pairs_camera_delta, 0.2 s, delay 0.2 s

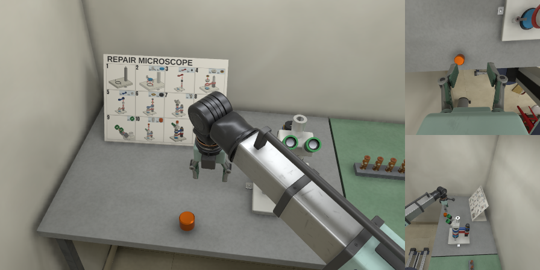R 20 99 921, 2 63 77, 99 9 -10, 61. Base. Camera 891, 1 -74 -67

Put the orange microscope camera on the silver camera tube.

position x=-58 y=+86 z=+47 rotation rx=+2.3 ry=-0.3 rz=-0.3
